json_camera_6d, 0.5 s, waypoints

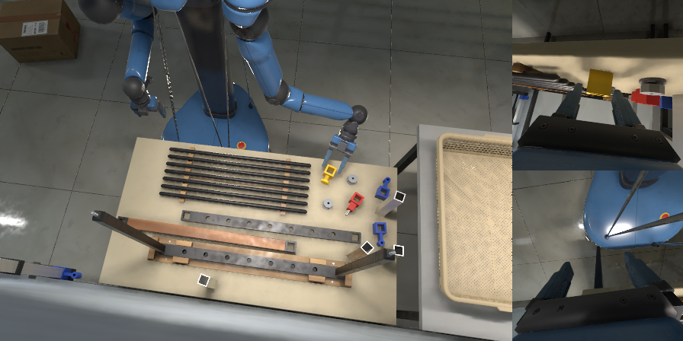R -441 -242 1550, 2 27 96, 100 5 -4, 94. L 301 -14 1450, -37 88 30, 89 43 -17, 55. Base. Camera 2010, -2 -33 -94
{"right": {"position": [-0.441, -0.242, 1.550], "rotation": [0.059, -0.961, 0.269, 0.998, 0.050, -0.039], "gripper": 0.094}, "left": {"position": [0.301, -0.014, 1.450], "rotation": [0.275, -0.206, 0.939, 0.888, 0.428, -0.166], "gripper": 0.055}, "base": [0.000, 0.000, 0.000]}

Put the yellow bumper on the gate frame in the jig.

{"right": {"position": [-0.441, -0.242, 1.550], "rotation": [0.059, -0.961, 0.269, 0.998, 0.050, -0.039], "gripper": 0.094}, "left": {"position": [0.296, 0.001, 1.463], "rotation": [0.272, -0.207, 0.940, 0.889, 0.427, -0.164], "gripper": 0.015}, "base": [0.000, 0.000, 0.000]}
